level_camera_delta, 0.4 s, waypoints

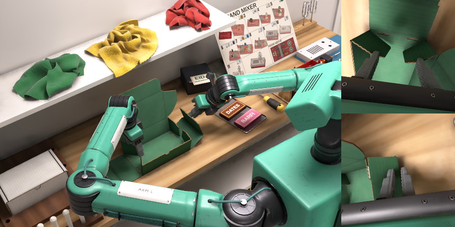R 13 1140 1286, -59 78 21, 75 44 50, 13. L -201 1132 1119, 9 99 7, -56 -1 83, 70. Base. Camera 1211, -4 66 75, 100 6 0

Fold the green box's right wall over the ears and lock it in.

R499501500501500501527 L500513498498500500483 B500500500
